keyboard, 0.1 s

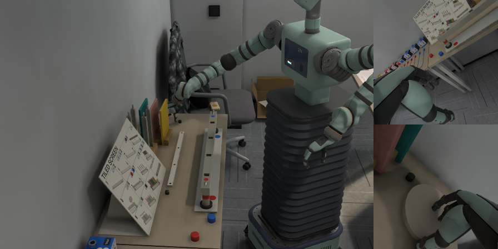R -145 1131 2066, 0 100 0, -94 0 35, 35, tips 12 0 104, 20 64 105, 5 31 75. L 431 944 1347, 0 100 0, 94 0 33, 55, tips 13 -6 105, 18 -73 106, 3 -73 105. Base. Camera 1146, -2 49 87, 100 4 0

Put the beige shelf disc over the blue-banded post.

R> x15
